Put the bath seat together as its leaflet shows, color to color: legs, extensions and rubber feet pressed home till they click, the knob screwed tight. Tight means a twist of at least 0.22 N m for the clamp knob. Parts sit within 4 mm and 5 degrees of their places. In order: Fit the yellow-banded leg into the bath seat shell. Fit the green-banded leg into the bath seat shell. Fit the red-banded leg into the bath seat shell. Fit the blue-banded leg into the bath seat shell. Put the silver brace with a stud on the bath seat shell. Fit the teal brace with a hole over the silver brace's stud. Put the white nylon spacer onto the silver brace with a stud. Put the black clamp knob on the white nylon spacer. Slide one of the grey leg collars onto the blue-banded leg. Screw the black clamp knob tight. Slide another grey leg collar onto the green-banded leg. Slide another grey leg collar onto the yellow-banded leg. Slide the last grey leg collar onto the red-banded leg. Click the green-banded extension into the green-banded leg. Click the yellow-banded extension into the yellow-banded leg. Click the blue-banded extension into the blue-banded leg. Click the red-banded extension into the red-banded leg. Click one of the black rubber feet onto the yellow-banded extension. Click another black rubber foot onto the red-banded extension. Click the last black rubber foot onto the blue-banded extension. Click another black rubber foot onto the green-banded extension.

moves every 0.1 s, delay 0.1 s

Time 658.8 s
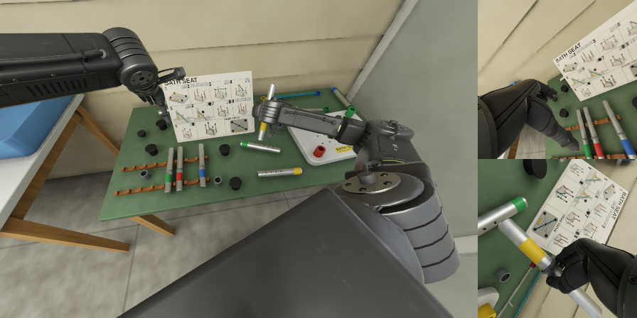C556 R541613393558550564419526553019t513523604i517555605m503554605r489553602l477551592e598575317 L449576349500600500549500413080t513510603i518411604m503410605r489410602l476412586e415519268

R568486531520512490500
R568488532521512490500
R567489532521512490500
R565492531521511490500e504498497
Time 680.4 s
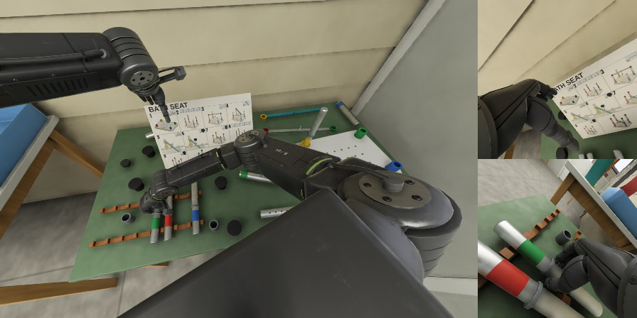C556 R426656298500600500402500480023t513520605i517555605m503556605r489555603l477555592e517588320 L450576349500600500549500413080t513510603i518411604m503410605r489410602l476412586e416519268

Rt501514497i500496499m501495499r500497499
Rt502525492i500490497m501492498
R500498500t503530488i499485495m501492497r501496499
R500495499t502528489m500492497r501495499
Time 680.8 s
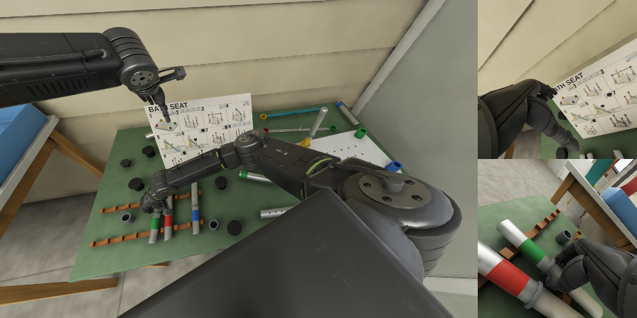C556 R426656298500600500402500480019t514523604i518555605m504555605r489554602l477552592e517588320 L450576349500600500549500413080t513510603i518411604m503410605r489410602l476412586e416519268

R500491499i499484494m500490496l500498500
R500487499
R500482499m500491497
R501475500
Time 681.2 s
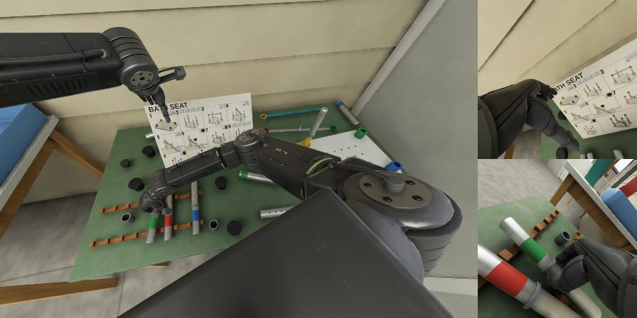C556 R426654298500600500402500480018t514523604i517554605m503554605r490553602l477551592e518587321 L450576349500600500549500413080t513510603i518411604m503410605r489410602l476412586e416519268

R501467500499500500500e501483511
R501464500e501481512
R501465499
R501475499
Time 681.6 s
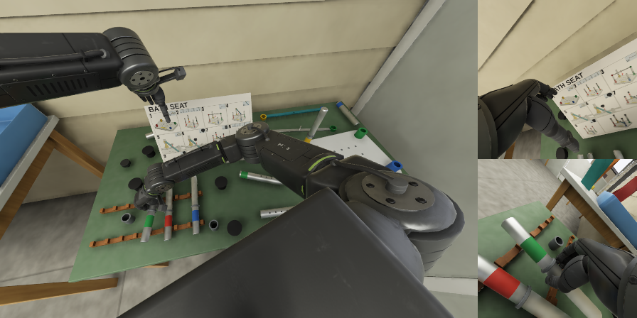C556 R426644299500600500402500481018t515523604i516554605m503553605r490552602l477550592e518582325 L450576349500600500549500413080t513510603i518411604m503410605r489410602l476412586e416519268

Rt500528489r500496499
hold
hold
hold
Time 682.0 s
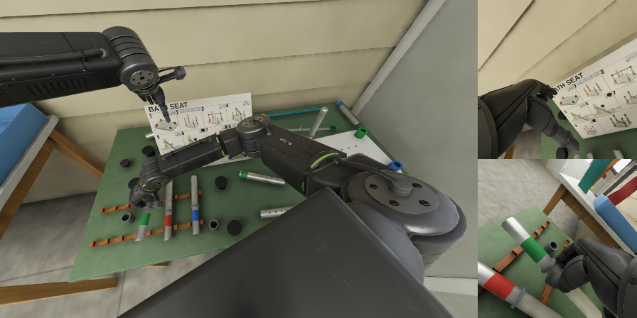C556 R426640299500600499402500481018t515523604i516554605m503553605r489552602l477550592e518580326 L450576349500600500549500413080t513510603i518411604m503410605r489410602l476412586e416519268

hold
R511499492500504501500
R522498486500508502500t499528488
R537495488499514503500
R548491496499519504500
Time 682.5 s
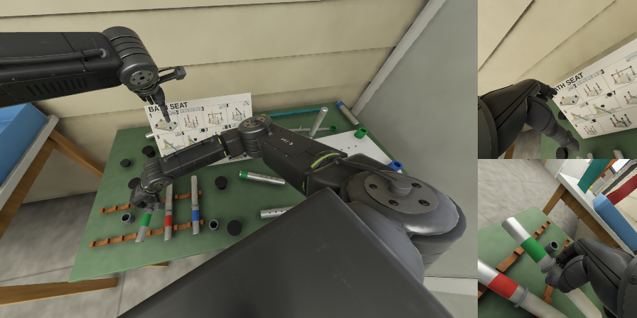C556 R430639296499600500401499485018t514523604i516554605m503553605r489552602l477550592e524583327 L450576349500600500549500413080t513510603i518411604m503410605r489410602l476412586e416519268

R556490510500523504500
R560490522501526503500
R562492531502526501500e565505507
R564495536502525500500e565499505
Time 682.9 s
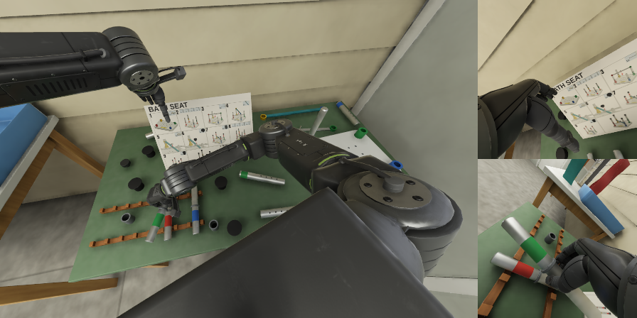C556 R446637300495600500401495509018t514523604i516555605m503553605r489552602l477550592e542587329 L450576349500600500549500413080t513510603i518411604m503410605r489410602l476412586e416519268

R565497538503523498500t498528488r501495498e564494503
R567500538503521496500e562491500
R567501537504519495500e560487498
R568502535505518494500
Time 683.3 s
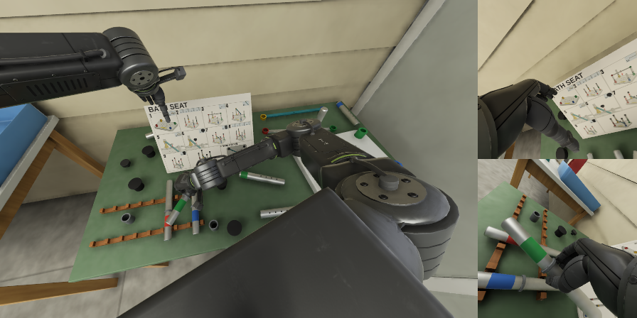C556 R466636311497600504406496533018t513523604i516554605m503554605r490553602l477550592e562585330 L449576349500600500549500413080t513510603i518411604m503410605r489410602l476412586e416519268

R569502534505517493500
R569502532505517493500
R570502531505516492500
R571502529505515492500
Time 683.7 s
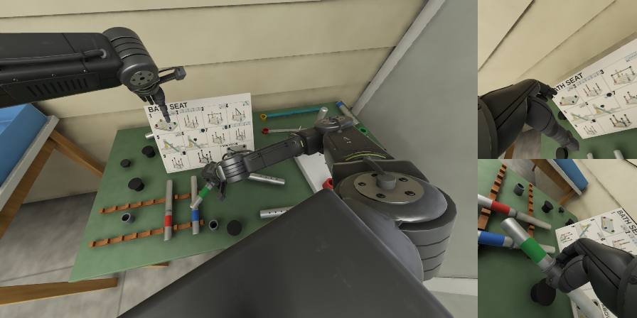C556 R489637323505599509414499551018t513523604i516554605m503554605r490553602l477550592e580580327 L449576349500600500549500413080t513510603i518411604m503410605r489410602l476412586e416519268

R571501527505514491500e550472483
R572501525505514490500e548469482
R572499523506513490500
R572499523506513490500
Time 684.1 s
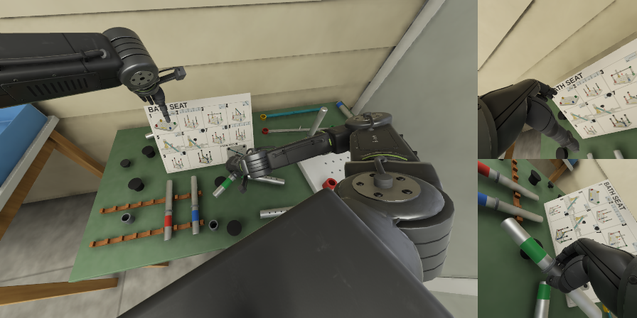C556 R511637332515598513423503563018t513523604i516554605m503554605r490553602l477550592e595571321 L449576349500600500549500413080t513510603i518411604m503410605r489410602l476412586e416519268

R573497521506512490500
R573496520505511490500
R573494518506511489500
R573493517506510489500m501491496r500496498
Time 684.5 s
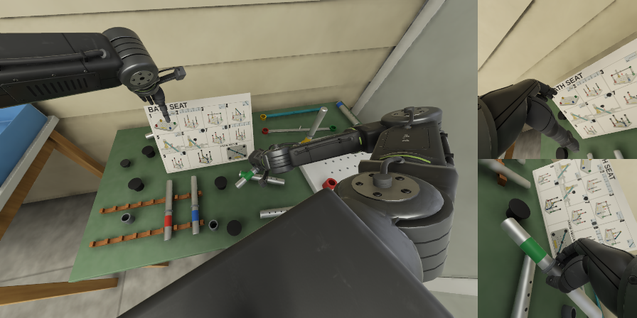C556 R531637338525595516430506572018t513523604i516554605m503554605r490553602l477550592e608561312 L449576349500600500549500413080t513510603i518411604m503410605r489410602l476412586e416519268

R573492516506510488500t498527488
R573490515506510488500
R573489514506510488500
R573487514506509488500
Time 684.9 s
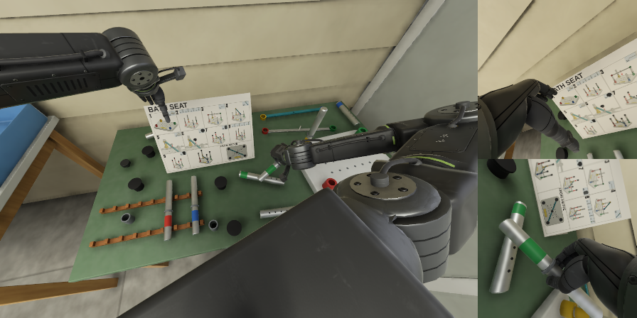C556 R554634343538591519439509579018t512523604i516554605m503553605r489553602l477550592e616551302 L449576349500600500549500413080t513510603i518411604m503410605r489410602l476412586e415519268

R573486513506508488500
R573484513506508487500e513474468
R572482512506508487500e511475469
R571480512506508487500
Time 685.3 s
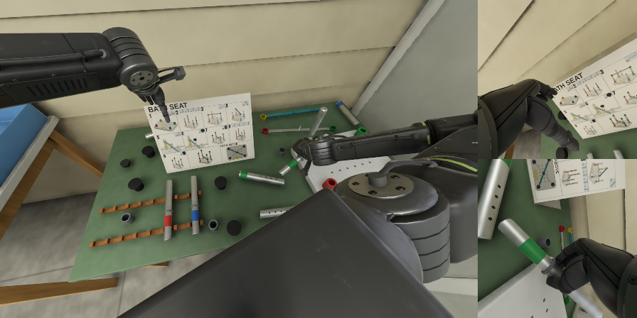C556 R580629349552583520449511585018t512523604i516554605m503553605r489553602l477550592e620541292 L449576349500600500549500413080t513510603i518411604m503410605r489410602l476412586e415519268

R571479511506507486500
R571478511506507486500
R570476511507506485500
R569474512507506485500
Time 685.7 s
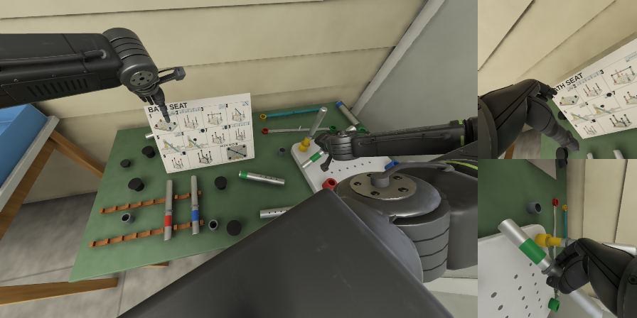C556 R600624352564574521456513589018t512523604i516554605m503553605r489553602l477550592e622534284 L449576349500600500549500413080t513510603i518411604m503410605r489410602l476412586e415519268

R568472512507506484500
R567470513507505484500
R567469514507505484500
R566467515507504483500
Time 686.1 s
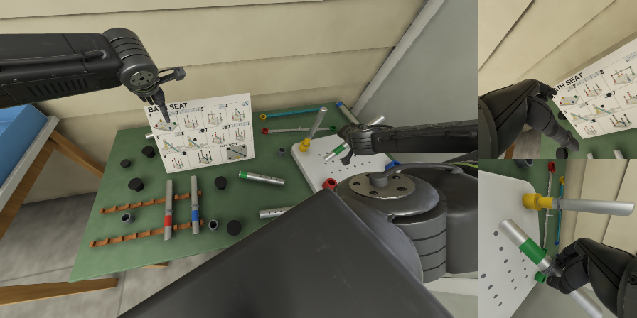C556 R621615356576562521464513592018t512523604i516554605m503553605r489553602l477550592e622530279 L449576349500600500549500413080t513510603i518411604m503410605r489410602l476412586e415519268

R564466517508504482500
R563465519508504481500
R561465524508503479500
R558467529509502478500
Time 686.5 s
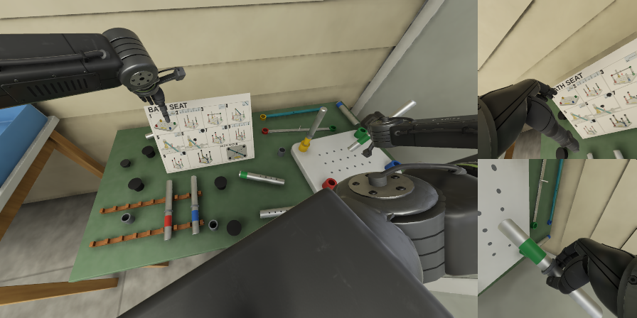C556 R642605362587545522470511595018t512523604i516554605m503553605r489553602l477550592e622528279 L449576349500600500549500413080t513510603i518411604m503410605r489410602l476412586e415519268

R552473536509502476500
R544483543509501476500
R532499549509500477500
R520514551508499479500
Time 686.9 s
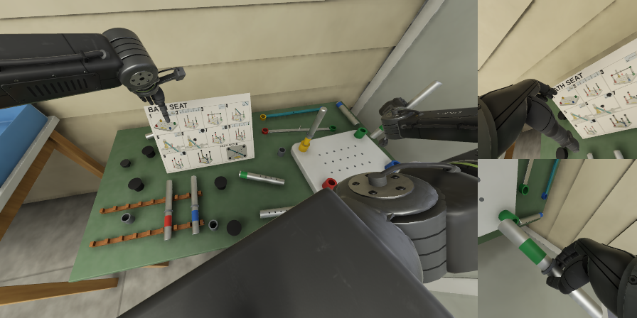C556 R659596374595520523475510596018t512523604i516554605m503553605r489553602l477550592e621535287 L449576349500600500549500413080t513510603i518411604m503410605r489410602l476412586e415519268

R508526546506499483500t500528489i501485495r501497499
R500532539504499488500
R495532530503499492500
R493529523502499494500i500487495r500496499
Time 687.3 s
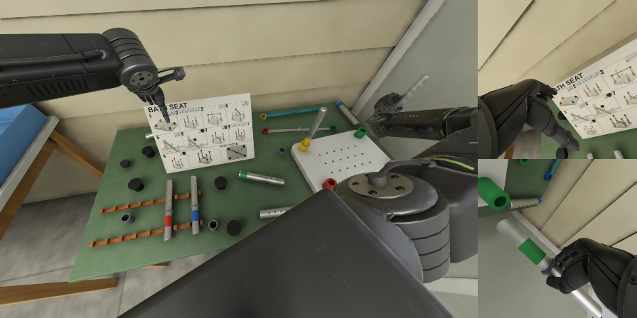C556 R662604389597501524476508597018t512523604i518554605m503554605r490554602l477550592e616550300 L449576349500600500549500413080t513510603i518411604m503410605r489410602l476412586e415519268

R494523516502499496500
R494517511
R496510506
hold
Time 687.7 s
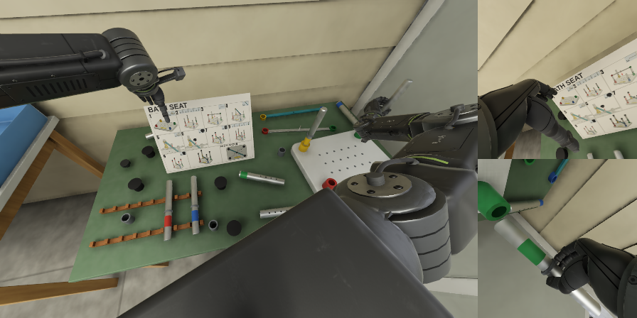C556 R661610393597497525475508597018t512523604i519553605m503553605r489554602l477550592e613557306 L449576349500600500549500413080t513510603i518411604m503410605r489410602l476412586e415519268

hold
R499500499
hold
Rt501528489i498488496
hold
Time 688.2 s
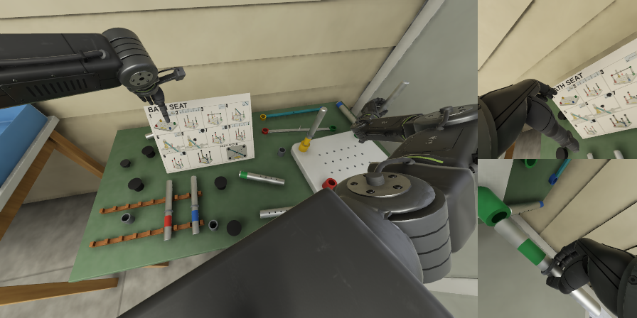C556 R661611394597497525475507597018t512523604i519553605m503553605r489554602l477550592e612558306 L449576349500600500549500413080t513510603i518411604m503410605r489410602l476412586e415519268

hold
R499498498
Rt502528489i500486495
hold
hold
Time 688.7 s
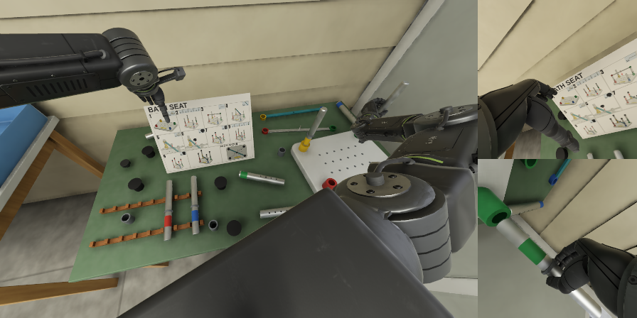C556 R661611394597497525475507597018t513523604i519554605m503553605r489554602l477550592e612557306 L449576349500600500549500413080t513510603i518411604m503410605r489410602l476412586e415519268

R498500499502500498500
R498503499504500496500
R497506499
R498509498
R499510498
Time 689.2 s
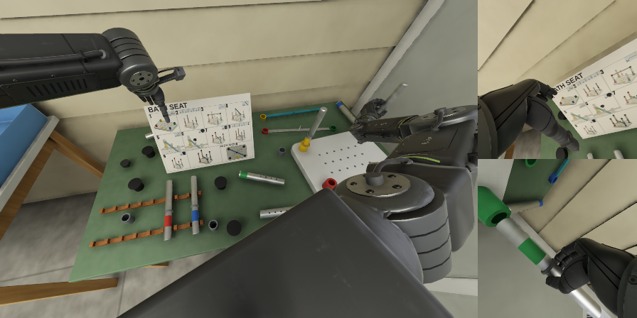C556 R660612394597494525475505597018t513523604i519554605m503553605r489554602l477550592e611560308 L449576349500600500549500413080t513510603i518411604m503410605r489410602l476412586e415519268

R499510498
hold
hold
hold
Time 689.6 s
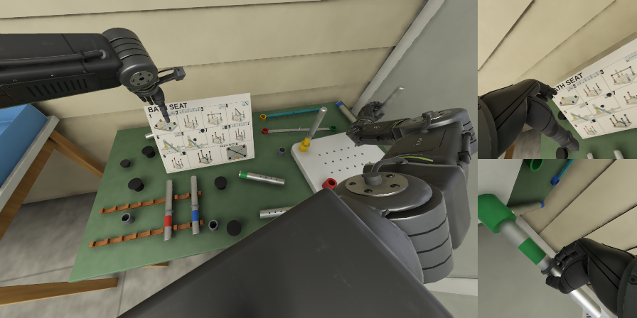C556 R660615394597493525475505597018t513523604i519554605m503553605r489554602l477550592e610562309 L449576349500600500549500413080t513510603i518411604m503410605r489410602l476412586e415519268

hold
hold
R500509499t503534484i498483494m500489495r501495498
R500519499t503536483i498482493r501494498
R499523499t503537482i498480493m501487495l500499500
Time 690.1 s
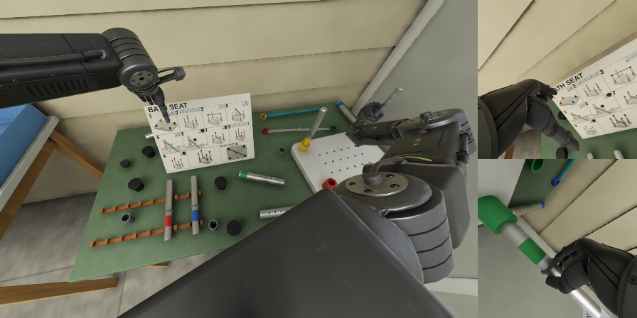C556 R660617394597493525475505597018t513523604i518554605m503553605r490553602l477550592e609564310 L449576349500600500549500413080t513510603i518411604m503410605r489410602l476412586e415519268

R499520499i499480492r500495498
R499516498
R499513498
R499512498
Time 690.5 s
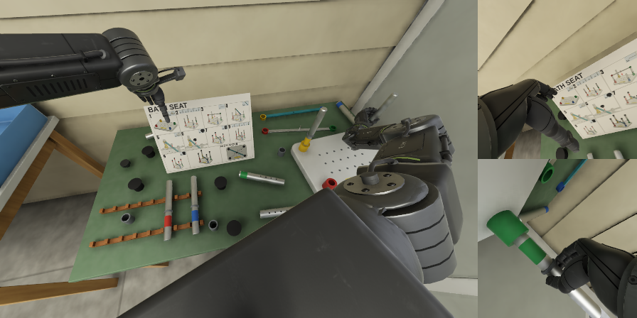C556 R660624394597493525475505597018t512523604i516553605m504553605r489553602l477550592e606570311 L449576349500600500549500413080t513510603i518411604m503410605r489410602l476412586e415519268

R499512499
R499512499
hold
Rt508538480i501479491m500487494r501496499
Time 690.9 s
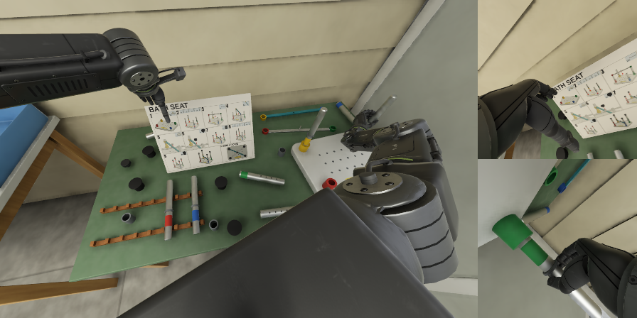C556 R662625394597492525476504597018t509523604i515554605m504554606r489554602l477550592e604573313 L449576349500600500549500413080t513510603i518411604m503410605r489410602l476412586e416520269

Rl501498499
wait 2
R497507499
R497509499
Rl500499500
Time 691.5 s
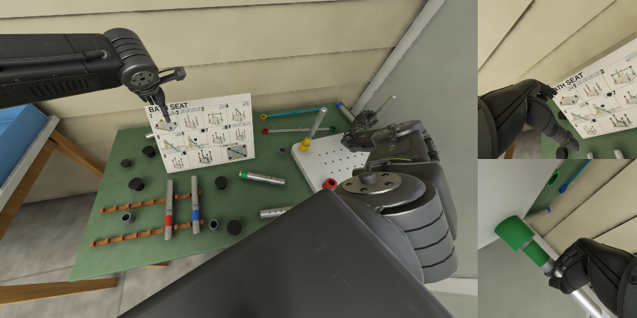C556 R661626394597492525476504597018t507523604i513554605m503554606r489554602l477549591e604573313 L449576349500600500549500413080t513510603i518411604m503410605r489410602l476412586e416520269

hold
R498509499
hold
hold
hold
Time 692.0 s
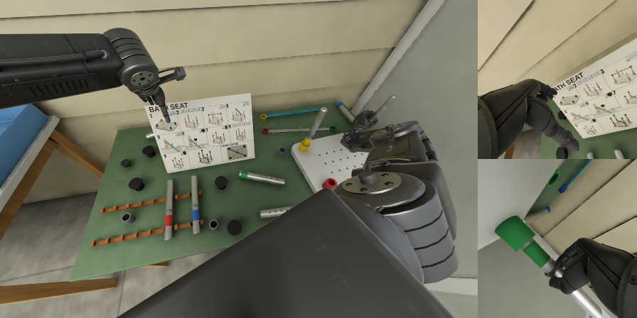C555 R662626395597492525476504597018t507524604i513554605m503554606r489554602l476549592e604574313 L449576349500600500549500413080t513510603i518411604m503410605r489410602l476412586e416520269

R497505499
R497501499
R497497499
R498494499
R498494499
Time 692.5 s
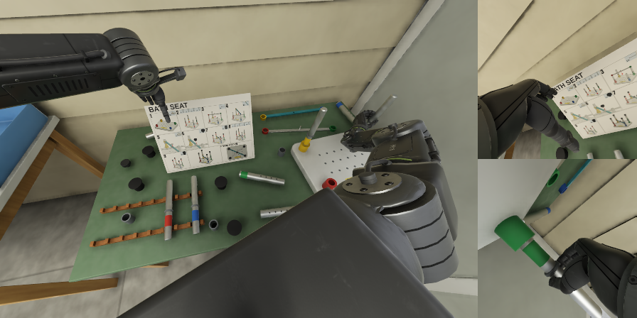C556 R661625394597493525475505597018t508523604i513554605m503554606r489554602l477549592e605571312 L449576349500600500549500413080t513510603i518411604m503410605r489410602l476412586e416519268

hold
hold
Rt507538481
hold
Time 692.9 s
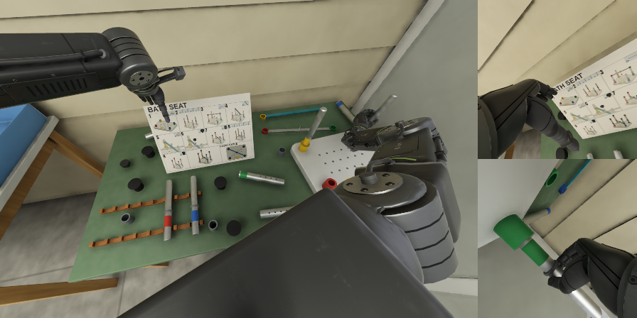C556 R660625394597493525475506597018t509523604i513554605m503554606r490554602l477549592e605570311 L449576349500600500549500413080t513510603i518411604m503410605r489410602l476412586e415519267

hold
Rt505530487i503483494m500491496r500497499
Rt501511498i502495499m500497499r500499500
Rt500499500i499500500m500501500r500501500l500501500
R499497498i499501500m500501500r500501500l500502500
Rt499499500i499502500m500502500r500502500l500503500
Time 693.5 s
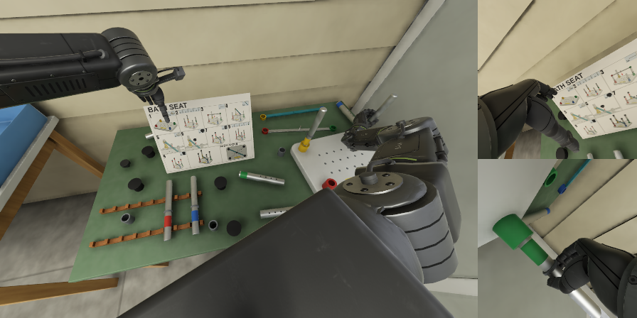C556 R660624394597493525475505597021t510522604i514555605m503555606r490555602l477549592e605570311 L449576349500600500549500413080t513510603i518411604m503410605r489410602l476412586e415519267

Rt499498499i499502499m500502499r500503500l500503500
Rt500494499i499505499m500505499r500506500l500507500
Rt502491500i501512500m500509500r500511500l498515500
Rt502492501i502510501m500509500r500509500l499515500
